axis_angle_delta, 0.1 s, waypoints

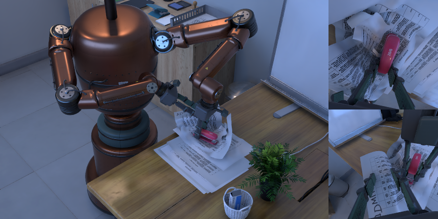R 291 396 92, -5 80 -60, 100 7 2, 50. L 385 422 36, -13 -14 -98, 82 -57 -3, 28. Camera 1918 377 1296, -80 -6 -59, -6 100 -2

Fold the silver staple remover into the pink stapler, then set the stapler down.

right position: -1.2 1.6 -4.8; rotation: 0.46 0.29 -0.84 4.5
left position: 0.0 0.0 0.0; rotation: -0.56 -0.79 -0.25 0.8; gripper: 0.0
